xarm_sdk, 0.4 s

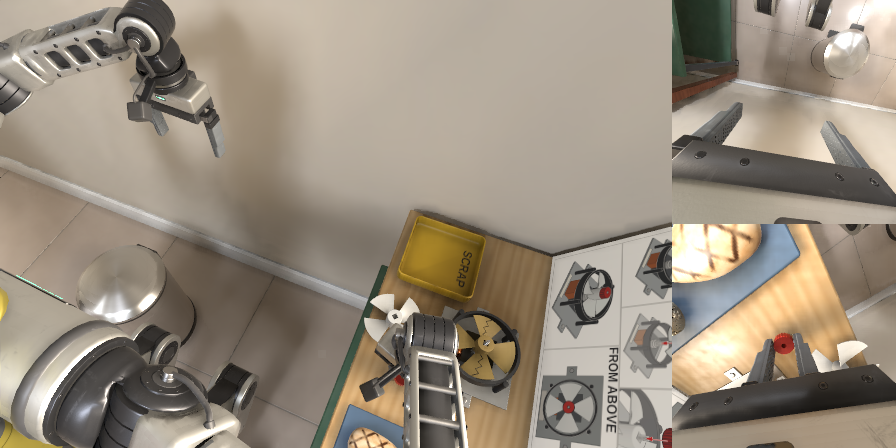R 270 -465 25, 0 0 -100, 32 95 0, 27. L 439 24 226, 0 0 -100, 0 100 0, 110. Base. Camera 73 -409 749, 50 20 -84, 41 -91 2
right.set_servo_cartesian([269.8, -465.0, 25.4, -180.0, -0.1, 161.6])
right.set_gripper_position(206)
left.set_servo_cartesian([439.2, 24.4, 225.8, -180.0, 0.0, 180.0])
left.set_gripper_position(850)
base.move(0.0, 0.0, 0.0)

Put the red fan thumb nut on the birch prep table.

right.set_servo_cartesian([270.4, -465.4, 13.7, -179.9, 0.0, 161.6])
right.set_gripper_position(353)
